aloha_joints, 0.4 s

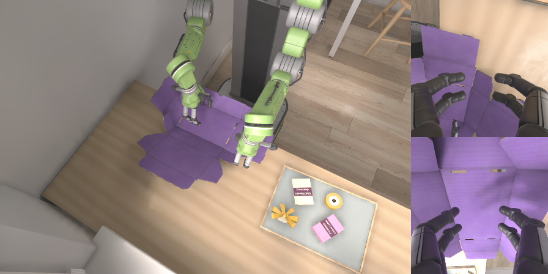R joints -19 -25 56 73 147 125 -24, 411 -30 59, -1 20 -98, -100 -3 0, 72, tips 18 -44 147, 18 44 146, -18 44 147, -18 -44 147. L joints 5 3 25 86 71 -151 -106, 490 199 80, -1 -14 -99, 97 23 -4, 47, tips 18 31 131, 18 -31 131, -18 -31 131, -18 31 131. Torso joints 718. Base. Camera 878 337 1055, -35 -27 -90, -50 86 -6
[0.087, 0.044, 0.432, 1.500, 1.237, -2.630, -1.848, 0.37, 0.018, 0.031, 0.131, 0.018, -0.031, 0.131, -0.018, -0.031, 0.131, -0.018, 0.031, 0.131, -0.339, -0.437, 0.982, 1.270, 2.570, 2.183, -0.414, 0.57, 0.018, -0.044, 0.147, 0.018, 0.044, 0.146, -0.018, 0.044, 0.147, -0.018, -0.044, 0.147, 0.718, 0.000, 0.000, 0.000]

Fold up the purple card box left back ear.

[0.135, 0.137, 0.262, 1.400, 1.007, -2.334, -2.344, 0.37, 0.018, 0.031, 0.131, 0.018, -0.031, 0.131, -0.018, -0.032, 0.131, -0.018, 0.032, 0.131, -0.337, -0.329, 0.724, 1.334, 2.659, 2.042, -0.342, 0.57, 0.018, -0.044, 0.146, 0.018, 0.044, 0.147, -0.018, 0.045, 0.147, -0.018, -0.044, 0.147, 0.717, 0.000, 0.000, 0.000]
